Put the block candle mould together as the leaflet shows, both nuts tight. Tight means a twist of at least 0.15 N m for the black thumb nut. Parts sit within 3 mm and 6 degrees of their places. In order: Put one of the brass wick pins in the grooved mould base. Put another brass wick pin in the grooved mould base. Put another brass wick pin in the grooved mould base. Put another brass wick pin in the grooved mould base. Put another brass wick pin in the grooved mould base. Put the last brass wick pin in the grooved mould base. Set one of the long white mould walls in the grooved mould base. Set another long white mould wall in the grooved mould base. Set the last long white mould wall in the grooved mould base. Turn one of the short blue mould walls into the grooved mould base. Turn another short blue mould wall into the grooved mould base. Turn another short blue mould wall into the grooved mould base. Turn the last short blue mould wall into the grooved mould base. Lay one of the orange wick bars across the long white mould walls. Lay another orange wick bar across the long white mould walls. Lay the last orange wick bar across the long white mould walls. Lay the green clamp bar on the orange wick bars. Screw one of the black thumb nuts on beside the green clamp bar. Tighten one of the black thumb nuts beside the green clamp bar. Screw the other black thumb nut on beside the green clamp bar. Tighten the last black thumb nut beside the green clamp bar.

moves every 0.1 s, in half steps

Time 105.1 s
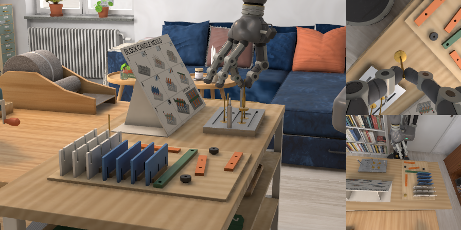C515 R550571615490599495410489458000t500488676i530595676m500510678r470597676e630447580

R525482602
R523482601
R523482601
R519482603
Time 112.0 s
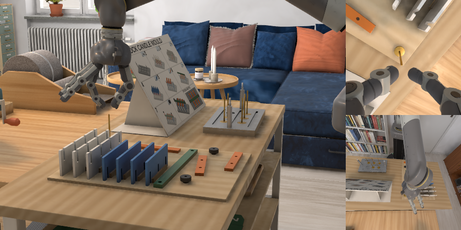C515 R455586619492600497404491474013t500481676i530624657m500517678r470624657e555493605

R502512501
hold
hold
hold
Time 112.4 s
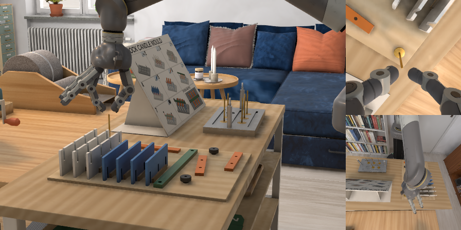C515 R455589619491600497404491474013t500481676i530624657m500517678r470624657e555493605

R500512500
R500526500
R502532501
R502528501
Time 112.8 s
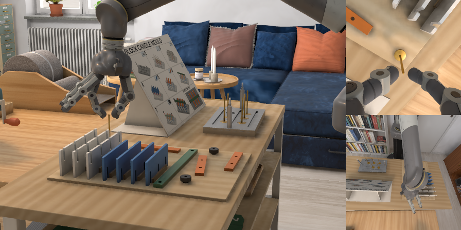C515 R455593619491600497404491474013t500481676i530624657m500517678r470624657e555494606

R500518500
R500510500
R500504500
hold
R500500500
hold
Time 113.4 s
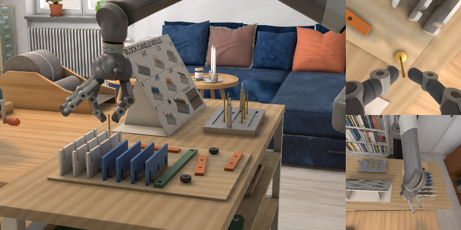C515 R455596619491600497404490474013t500481676i530624657m500517678r470624657e554495606

Rt500504500m500496500
Rt500505500m500495500
Rm500495500
Rt500505500m500495500
Rt500505500m500495500
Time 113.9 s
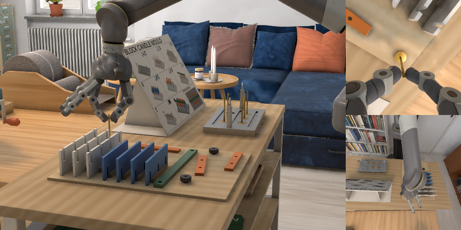C515 R455596619491600497404490474004t500485676i530624657m500513678r470624657e554495606

Rt500505500m500495500
Rt500502499m500496498
Rt500506497i500495504m500489495r500495505
Rt500510495i500493506m500483491r500493506
Ri500492506m500483492r500493506
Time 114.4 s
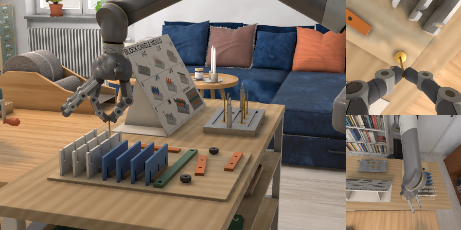C515 R455596619491600497404490474000t500487676i530621660m500510678r470621660e554495606

R500496500t500511495i500492506m500482492r500492506
R503480499i500492506r500492506
R510460503i500492505r500492506
R537444512i500492505r500492505
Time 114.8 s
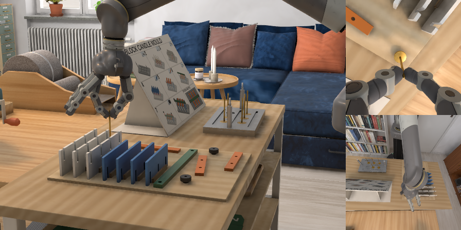C515 R456593619491600497404490474000t500488676i530613666m500510678r470613666e556493606

R564442521i500492505r500492505
R585452525500502500500i500492505r500493504
R594468529i500492505r500493504
R598476533i500492504r500494503
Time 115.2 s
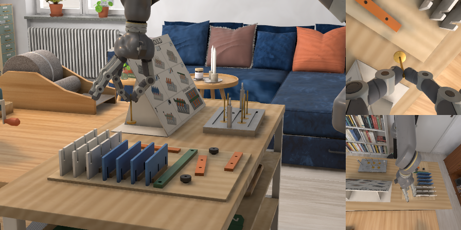C515 R473582625490599498404490475000t500488675i530602673m500510678r470603672e570476607

R596476537
R595474539r500496502
R595476543i500497501r500496502
R593476546
